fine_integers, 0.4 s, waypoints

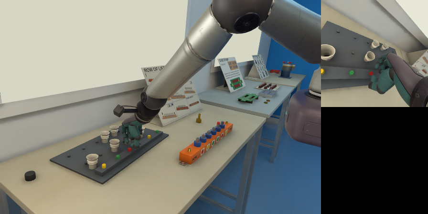R 606 152 39, 0 0 -100, 93 -38 0, 12, tips 17 28 106, 17 66 108, 7 43 74, -10 40 66, -21 39 60. Base. Camera 129 728 418, 51 -81 -29, -84 -55 6
60635,15164,3878,-26024,-17529,23,1156,1706,2797,10629,1737,6594,10754,663,4310,7427,-1011,4045,6584,-2109,3939,5975,0,0,0

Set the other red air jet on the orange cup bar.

60641,15104,1904,-25973,-17637,33,425,1806,3297,10629,1837,6094,10754,662,4316,7443,-1018,4045,6548,-2163,3923,5917,-1,-1,0
